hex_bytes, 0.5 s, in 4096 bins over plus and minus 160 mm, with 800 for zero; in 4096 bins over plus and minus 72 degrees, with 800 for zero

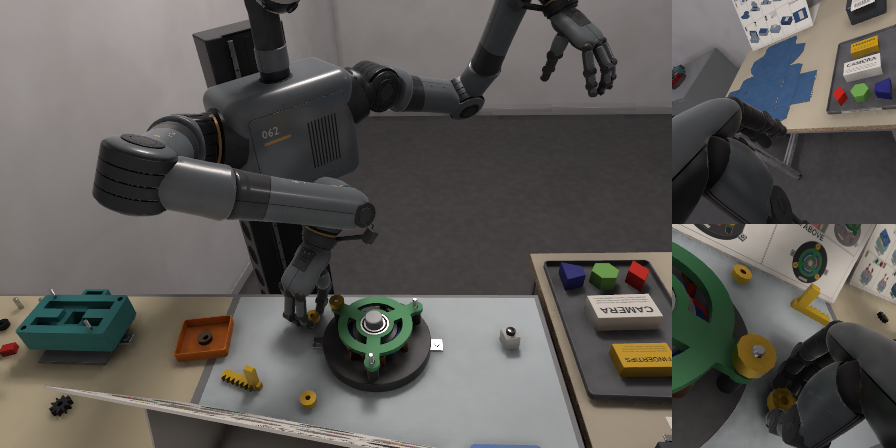R -118 646 613, 1 100 0, -69 1 -73, 17, tips 16 32 122, 25 66 124, 6 66 124, -13 40 62. L 438 383 945, 0 100 0, -53 0 85, 96, tips 17 13 122, 29 -106 123, 6 -107 125, -18 -107 121. Base. Camera 663, -7 58 81, 99 12 0

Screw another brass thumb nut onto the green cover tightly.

8057FB727800800800F8E7E773D87B80C87682F80086D83F7FF8077DD800800800800800800000800800800800800800800800800800800800800800800
